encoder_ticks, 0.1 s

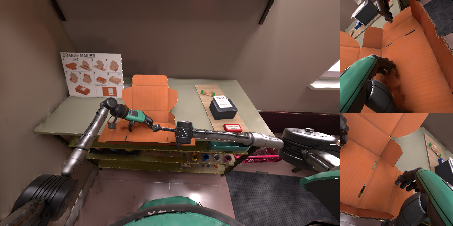R joints 51 42 -79 121 17 -92 93, 405 -99 45, -1 -1 -100, 96 -29 -1, 81, tips 14 -1 124, 21 95 125, 4 94 125, -13 95 122, -28 96 107. L joints 32 16 -21 77 60 -84 -68, 500 104 15, 1 -2 -100, -8 100 -2, 96, tips 16 10 123, 21 -105 124, 4 -106 125, -13 -107 122, -28 -104 102. Torso joints 314. Base. Head -7 44. Camera 104 -9 550, 68 -9 -73, -12 -99 1
2625,2527,1144,3428,2246,998,3101,81,14,-1,124,21,95,125,4,94,125,-13,95,122,-28,96,107,2415,2234,1805,2923,2726,1089,1273,96,16,10,123,21,-105,124,4,-106,125,-13,-107,122,-28,-104,102,314,0,0,2048,1969,2543

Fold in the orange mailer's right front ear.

2661,2491,1163,3352,2283,1027,3063,81,15,0,125,21,95,125,4,94,125,-13,95,122,-28,96,107,2421,2230,1791,2901,2706,1094,1276,96,16,7,123,22,-105,124,2,-104,127,-13,-107,122,-28,-104,102,312,0,0,2048,1970,2543
